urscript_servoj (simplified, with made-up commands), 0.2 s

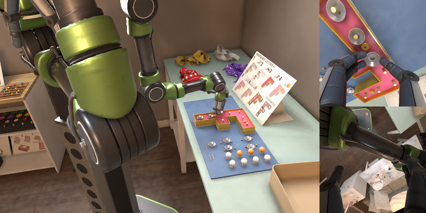R joints 29 79 128 20 115 -14, 234 -343 1600, 0 0 -100, 100 0 0, 126, tips 0 -75 146, 12 74 147, -12 74 147. L joints 48 -4 92 -24 -56 -139, 327 546 878, 0 -3 -100, 15 99 -3, 28, tips 0 23 145, 12 -21 147, -12 -21 146. Torso joints 791. Base. Camera 624 -626 1736, -42 71 -56, 89 45 -9
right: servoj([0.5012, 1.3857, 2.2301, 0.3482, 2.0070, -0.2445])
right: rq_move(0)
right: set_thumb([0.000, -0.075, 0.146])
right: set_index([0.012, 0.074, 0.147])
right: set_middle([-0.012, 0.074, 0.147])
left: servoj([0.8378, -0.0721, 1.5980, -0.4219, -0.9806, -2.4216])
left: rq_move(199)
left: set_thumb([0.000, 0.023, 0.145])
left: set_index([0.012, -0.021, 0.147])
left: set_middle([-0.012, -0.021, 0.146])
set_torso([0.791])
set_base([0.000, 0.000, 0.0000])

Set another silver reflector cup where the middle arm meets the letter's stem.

left: servoj([0.8380, -0.0677, 1.5611, -0.4315, -0.9503, -2.4048])
left: rq_move(229)
left: set_thumb([0.000, 0.014, 0.142])
left: set_index([0.012, -0.011, 0.144])
left: set_middle([-0.012, -0.014, 0.144])
set_base([0.000, 0.000, 0.0003])
